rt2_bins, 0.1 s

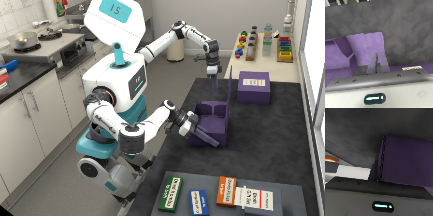R 530 -136 25, 81 3 -58, -4 100 0, 9. L 477 231 68, 10 -1 -100, -3 100 -1, 11. Base. Camera 675 -1188 832, -29 81 -51, 95 29 -8

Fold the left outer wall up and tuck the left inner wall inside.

0 128 128 128 128 128 128 241 128 138 121 128 133 128 237 128 128 128
